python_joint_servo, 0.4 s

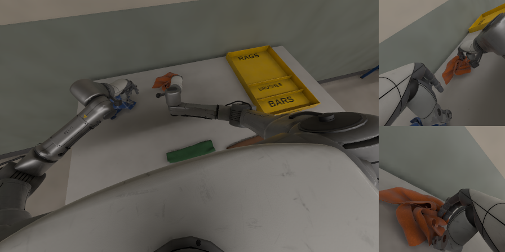R joints 34 21 -61 83 -24 -79 96, 703 -124 829, 41 -15 -90, 82 -37 44, 44, tips 14 21 134, 25 80 135, 7 80 135, -11 43 72. L joints 31 45 -46 121 31 -60 35, 604 121 936, 12 -13 -98, -81 56 -17, 27, tips 14 -21 134, 16 -81 136, 7 -47 80, -11 -44 71. Torso joints 784. Base. Camera 114 -18 1461, 41 -14 -90, -31 -95 0
right.servo_j([0.594, 0.375, -1.067, 1.450, -0.415, -1.384, 1.675])
right.gripper.move(0.044)
right.move_thumb(0.014, 0.021, 0.134)
right.move_index(0.025, 0.080, 0.135)
right.move_middle(0.007, 0.080, 0.135)
right.move_ring(-0.011, 0.043, 0.072)
left.servo_j([0.546, 0.789, -0.811, 2.112, 0.549, -1.042, 0.610])
left.gripper.move(0.027)
left.move_thumb(0.014, -0.021, 0.134)
left.move_index(0.016, -0.081, 0.136)
left.move_middle(0.007, -0.047, 0.080)
left.move_ring(-0.011, -0.044, 0.071)
torso.move(0.784)
base.move(0.000, 0.000, 0.000)

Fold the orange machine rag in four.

right.servo_j([0.583, 0.403, -1.095, 1.458, -0.488, -1.333, 1.706])
right.gripper.move(0.035)
right.move_thumb(0.014, 0.024, 0.134)
right.move_index(0.025, 0.076, 0.135)
right.move_middle(0.007, 0.075, 0.135)
left.move_thumb(0.014, -0.020, 0.134)
left.move_ring(-0.011, -0.043, 0.071)
